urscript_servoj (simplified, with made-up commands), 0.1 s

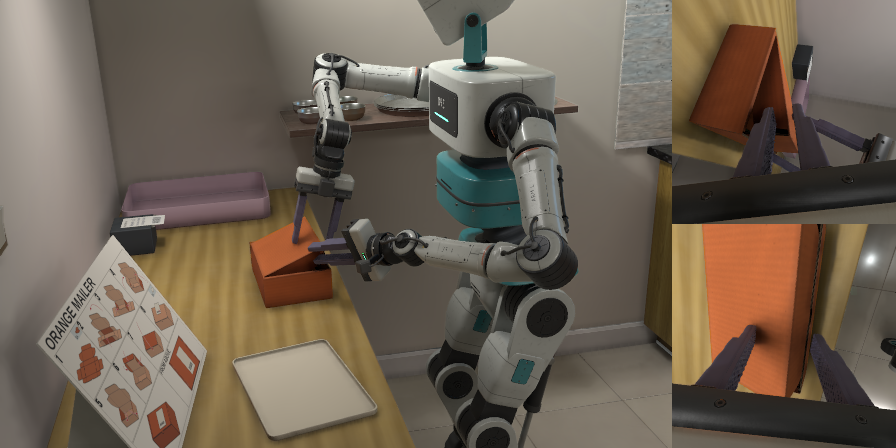R joints 101 16 -110 104 81 -71 2, 457 -25 913, 26 -1 -97, -96 1 -26, 68. L joints 17 57 -54 123 2 -11 -31, 458 68 917, 64 -72 -25, 35 -1 94, 22. Torso joints 378. Base. Camera 657 1623 1554, -15 -93 -34, -98 17 -5
right: servoj([1.7693, 0.2730, -1.9127, 1.8218, 1.4126, -1.2472, 0.0274])
right: rq_move(119)
left: servoj([0.2938, 0.9947, -0.9363, 2.1455, 0.0401, -0.1939, -0.5360])
left: rq_move(211)
set_torso([0.378])
set_base([0.000, 0.000, 0.0000])

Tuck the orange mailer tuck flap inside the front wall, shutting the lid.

right: servoj([1.7633, 0.2780, -1.9111, 1.8125, 1.4241, -1.2431, 0.0019])
left: servoj([0.2518, 1.0832, -0.8969, 2.2140, 0.0678, -0.2020, -0.4949])
set_base([0.000, 0.000, -0.0004])
